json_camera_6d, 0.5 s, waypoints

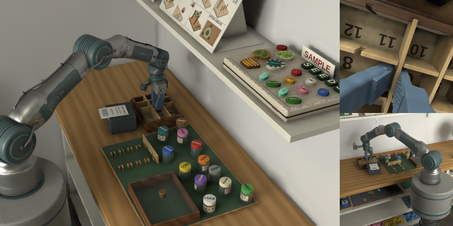R -57 -22 2130, -2 83 56, -38 -52 76, 4. Base. Camera 1201, 1 -83 -56
{"arm": {"position": [-0.057, -0.022, 2.130], "rotation": [-0.925, 0.194, -0.327, -0.379, -0.522, 0.764], "gripper": 0.004}, "base": [0.000, 0.000, 0.000]}

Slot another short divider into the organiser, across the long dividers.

{"arm": {"position": [-0.058, -0.022, 2.130], "rotation": [-0.925, 0.187, -0.331, -0.378, -0.522, 0.765], "gripper": 0.019}, "base": [0.001, 0.000, 0.000]}
